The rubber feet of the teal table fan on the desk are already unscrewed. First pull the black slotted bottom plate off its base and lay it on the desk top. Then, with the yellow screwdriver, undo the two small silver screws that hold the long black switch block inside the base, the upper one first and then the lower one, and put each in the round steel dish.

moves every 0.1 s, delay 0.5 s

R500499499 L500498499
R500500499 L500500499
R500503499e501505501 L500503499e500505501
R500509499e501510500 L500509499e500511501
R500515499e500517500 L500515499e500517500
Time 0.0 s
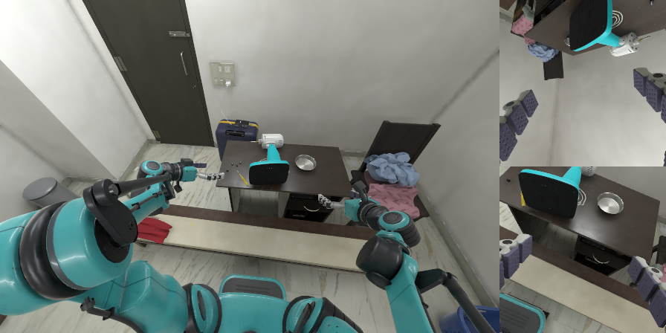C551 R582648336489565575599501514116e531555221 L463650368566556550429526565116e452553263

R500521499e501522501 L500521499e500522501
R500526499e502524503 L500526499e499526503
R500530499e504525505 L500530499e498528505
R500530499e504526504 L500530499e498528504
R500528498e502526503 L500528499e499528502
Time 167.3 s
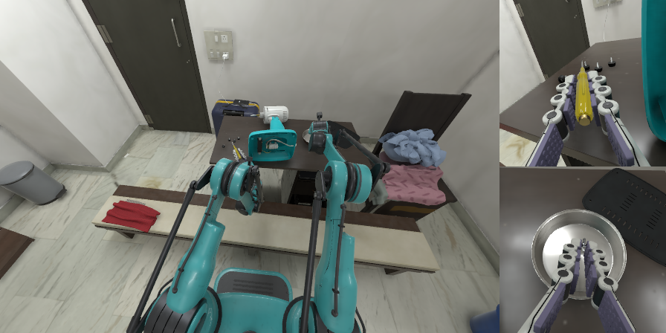C550 R597669456529567568592501460006e560592314 L482680426461503592592500539014e487599321

R500523501 L500510498
R500516500
L499502500
R499502499
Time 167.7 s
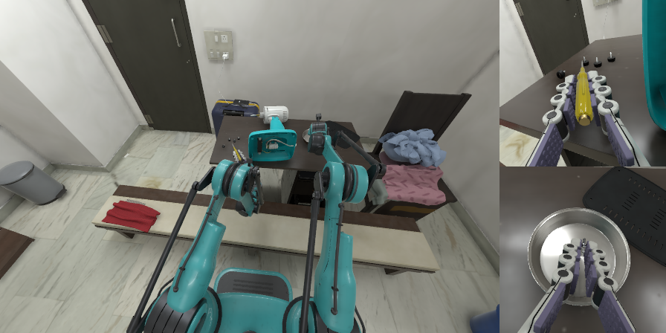C550 R598675459530567568592500460006e560597317 L482685426461503592592500539014e488603323

hold
hold
hold
R499498499500500500516 L499498499500500500511
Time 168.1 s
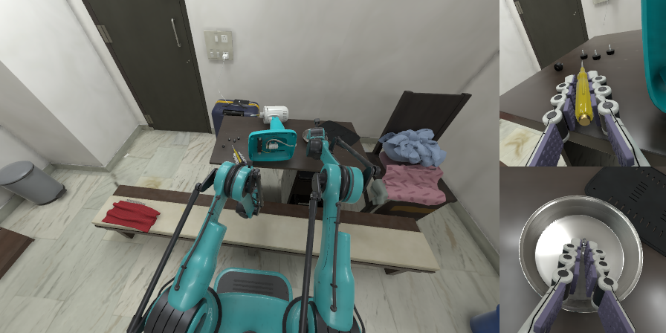C550 R598681459530567568592500460006e561600318 L482687426461503592592500539014e489605324

hold
hold
hold
L500499499
hold
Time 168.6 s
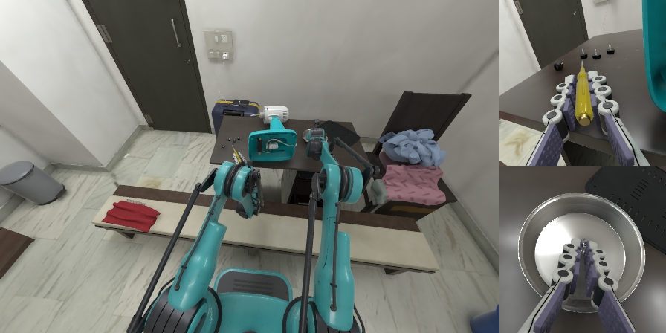C550 R598682459530567568592500460006e561601319 L482688426461503592592500539014e489606324

hold
hold
R499491497 L499495499
R496480492 L499489499
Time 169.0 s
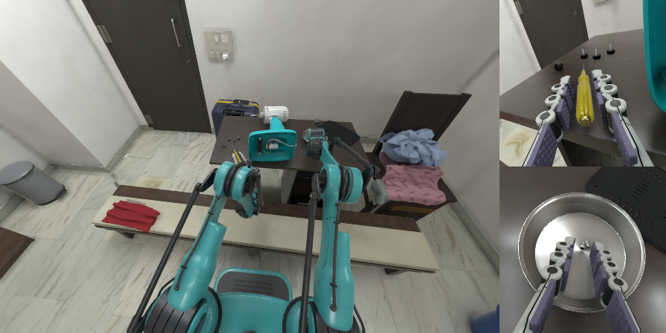C550 R598682459530567568592500460022e561601319 L482688426461504592592500539026e488605324

R495466483500501500500 L499478496
R494455473500501502500 L498465491
R497452462501503505500 L494455484499499496500
R501456453502504508500 L488449477497498490500
R505461446503505510500 L482451474495496482500
R508465443503506512500 L477457474493494476500
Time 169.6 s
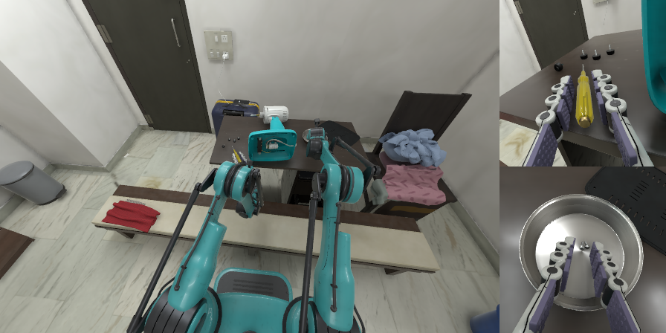C550 R598680458530567568592500460022e561599318 L482687426461504592592500539026e488605323

R509467441503507513500 L475464476492492471500
R509468440503507513500 L474469478492491469500
R510468440504507513500 L475470479493491468500
R510467440505506513500 L475470479495491467500
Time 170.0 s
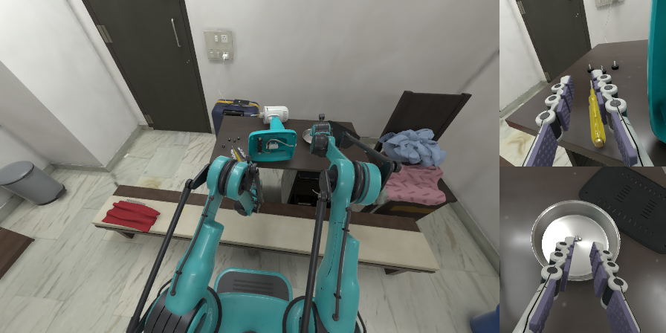C550 R597666448528568568591504458022e560583308 L481674422461507592592497540026e486591317

R510467440505506512500 L475470479496491467500
R510467440505507512500 L475470479497491467500
R509468441505507512500 L476470480497491467500
R509468441506507512500 L476470480498491467500
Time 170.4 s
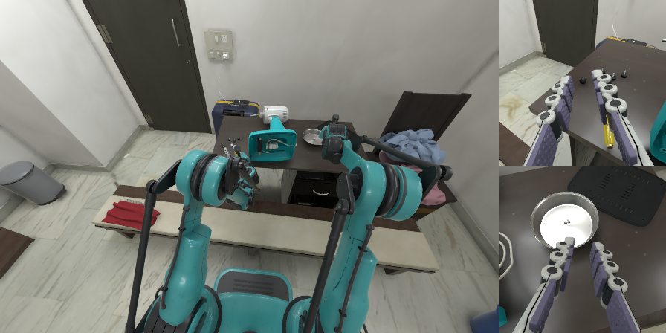C550 R600655429524569569586518452022e560568292 L473662415459527587584474548026e477571301

R510468441507507512500 L476470481500490467500
R510467441507507512500 L476470481501490467500
R509470446506506510500 L476470481502490467500
R507475455505505508500 L476470481502490467500
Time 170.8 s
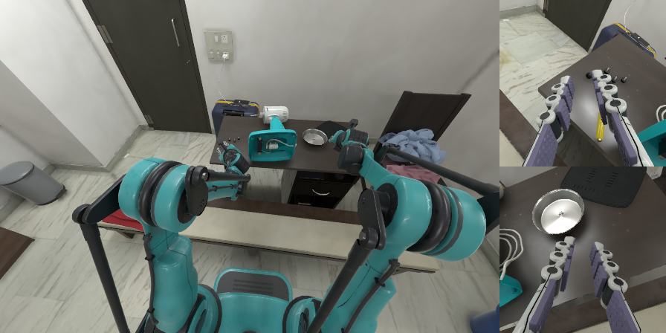C550 R604643407519568571577535447022e558556270 L464651407465549580560446559026e465556278

R505483468504504506500 L476470481503489468500
R503490483 L476470482504489468500
R501495493 L478472483505490471500
L482476486504491475500
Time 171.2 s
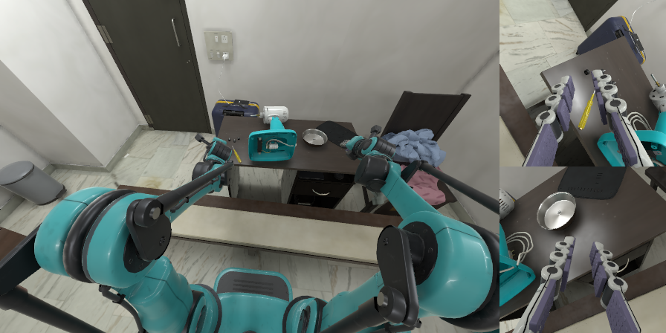C550 R607634390516565574568547444022e554552256 L457643402476560576533431564026e460552266

L487483490503494483500
hold
L497495497
L499497499501499499500
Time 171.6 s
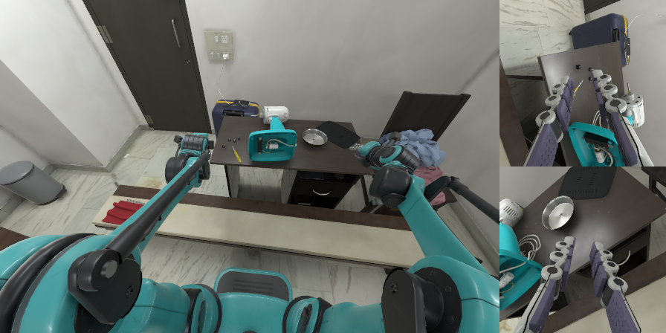C550 R609628378514562577561556444022e549550246 L449632396492564576493423564026e458550249

L499498499
hold
hold
hold
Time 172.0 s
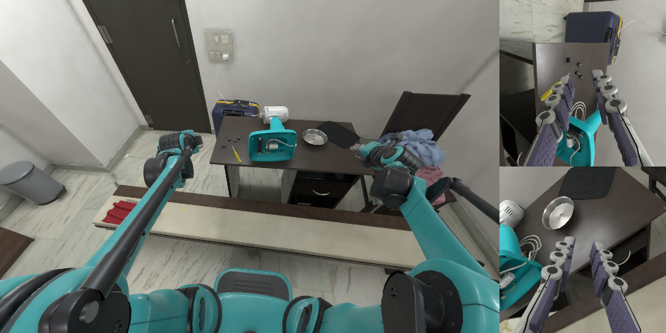C550 R609628378514562577561556444022e549550245 L445628393499563578475424560026e458550245

hold
R501499498
hold
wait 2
R499498499
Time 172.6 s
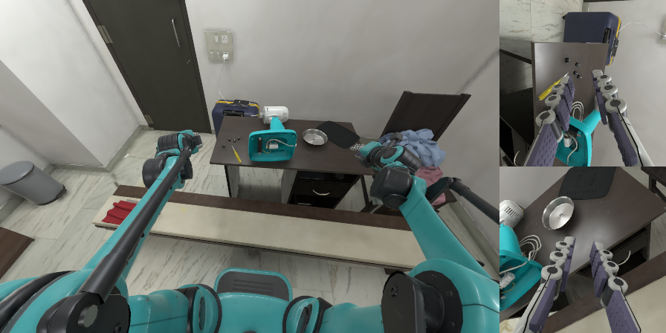C550 R609628378514562577561556444022e549550245 L445627392498562578473424560026e458550245

hold
R499498499500500500540 L500498499500500500540
R500498499500500500540 L500498499500500500540
R500498499500500500540 L500499499500500500540
R500498499500500500540 L499499499500500500540
R500498499500500500540 L499499499500500500540
R500498499500500500540 L499498499500500500540
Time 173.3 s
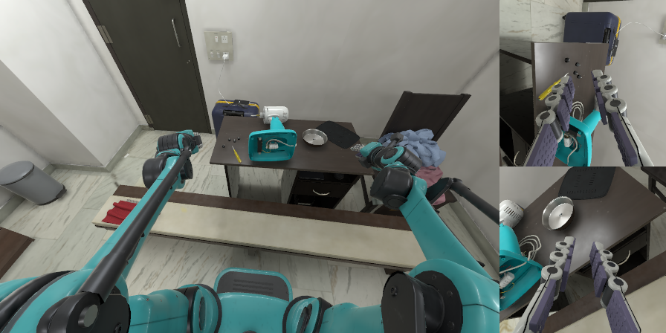C550 R609628378514562577561556444022e549550245 L445627392498562578473424560026e458550245

R500498499500500500540 L500498499500500500536
R499499499500500500527
R499499499
hold
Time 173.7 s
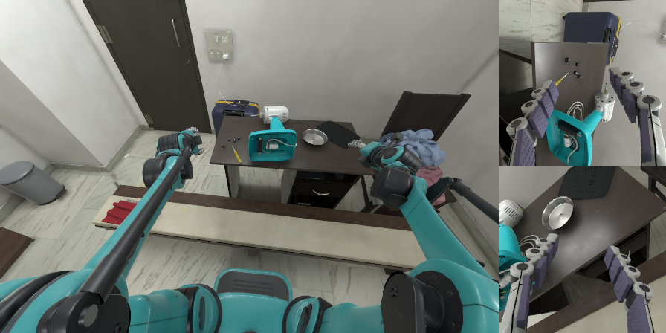C550 R609628378514562577561556444068e549550245 L445627392498562578473424560080e458550245

hold
R500498499
hold
hold
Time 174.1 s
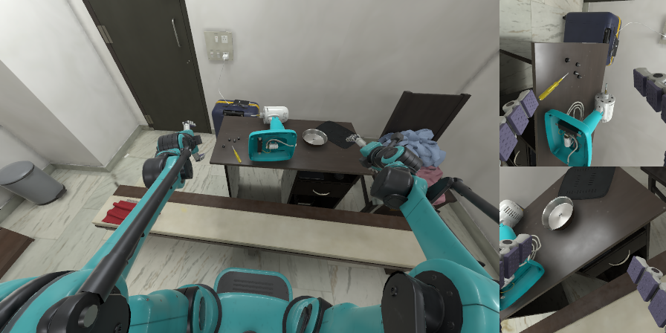C550 R609628378514562577561556444116e549550245 L445627392498562578474424560116e458550245

hold
hold
hold
hold
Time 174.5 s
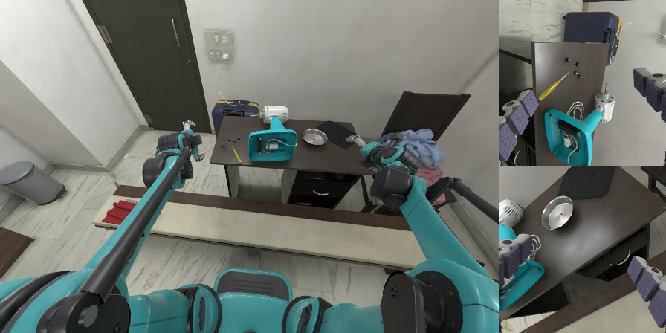C550 R609628378514562577561556444116e549550245 L445627392498562578473424560116e458550245

hold
hold
hold
hold
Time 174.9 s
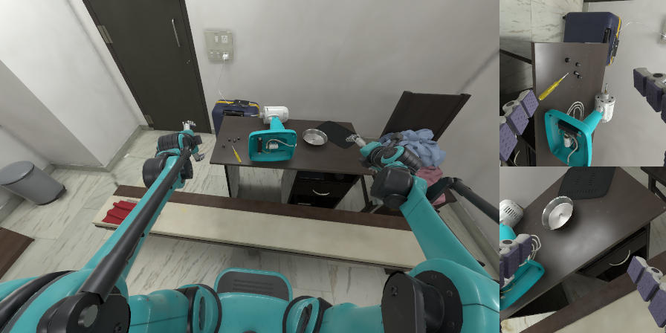C550 R609628378514562577561556444116e549550245 L445627392498562578473424560116e458550245

done
